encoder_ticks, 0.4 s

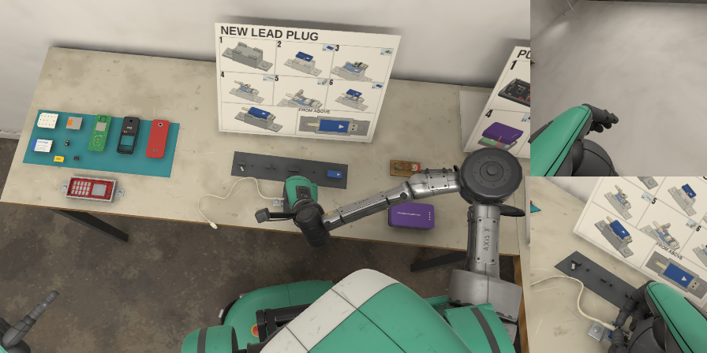R joints 106 25 -113 126 46 -80 126, 415 14 33, 5 17 -98, 98 -21 1, 0, tips 17 35 107, 19 54 108, 7 44 67, -10 41 60, -22 40 54. L joints -39 12 74 121 143 -38 -6, 263 548 248, 88 -48 6, -43 -83 -35, 96, tips 15 12 123, 21 -106 124, 4 -106 125, -13 -107 122, -28 -104 102. Torso joints 238. Camera 166 113 1012, 30 -5 -95, -14 -99 1
3258,2333,762,3476,2571,1143,3481,0,17,35,107,19,54,108,7,44,67,-10,41,60,-22,40,54,1603,2182,2890,3426,3680,1613,1978,96,15,12,123,21,-106,124,4,-106,125,-13,-107,122,-28,-104,102,238

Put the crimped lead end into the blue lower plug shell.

3237,2362,765,3493,2534,1159,3533,0,17,38,105,20,50,106,7,44,67,-10,41,61,-21,40,55,1603,2182,2890,3427,3680,1613,1978,96,15,12,123,21,-106,124,4,-106,125,-13,-107,122,-28,-104,102,238
